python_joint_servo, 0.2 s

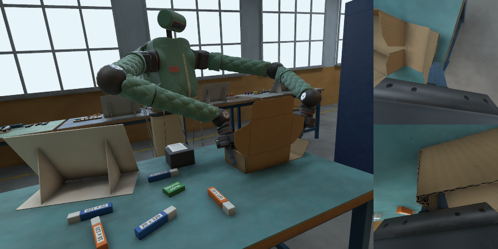R joints 78 36 -112 108 36 -69 103, 760 -120 832, 52 -11 -85, 21 98 0, 9. L joints 71 46 -92 84 99 -64 21, 831 246 860, -8 -37 -93, 19 91 -38, 0. Torso joints 788. Base. Camera 1353 -713 1203, -83 51 -22, 54 84 -10
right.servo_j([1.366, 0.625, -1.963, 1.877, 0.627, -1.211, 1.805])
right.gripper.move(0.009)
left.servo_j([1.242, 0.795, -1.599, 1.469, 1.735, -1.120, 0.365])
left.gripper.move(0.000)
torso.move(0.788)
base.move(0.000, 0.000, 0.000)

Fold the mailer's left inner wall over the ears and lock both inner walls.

right.servo_j([1.358, 0.621, -1.966, 1.868, 0.615, -1.207, 1.812])
right.gripper.move(0.000)
left.servo_j([1.193, 0.801, -1.520, 1.472, 1.868, -1.101, 0.292])
left.gripper.move(0.014)
torso.move(0.787)
